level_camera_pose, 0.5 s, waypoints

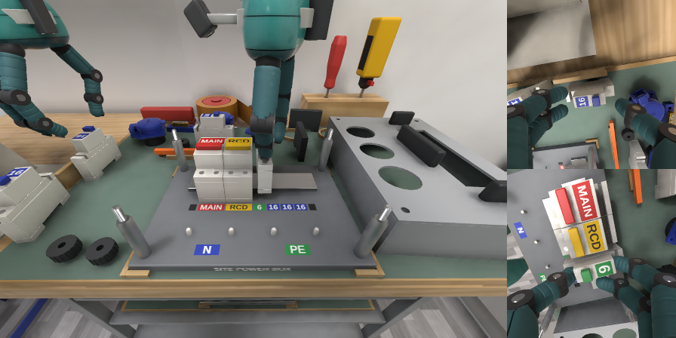R 19 112 213, 0 100 1, 20 -1 98, 28, tips 0 -24 145, 12 30 147, -12 12 143. L -270 110 278, 0 100 0, 22 0 98, 54, tips 0 36 145, 12 -35 147, -12 -35 147. Base. Head 0 37. Camera 215, 0 60 80, 100 0 0
R505528303500600501520499598028t500500500i500500500m500500500 L433527319500600500522500598054t500500500i500500500m500500500 B500500500 E500500

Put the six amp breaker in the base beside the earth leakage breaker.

R503530303500600503521497598013t500513496i500477493 E500499
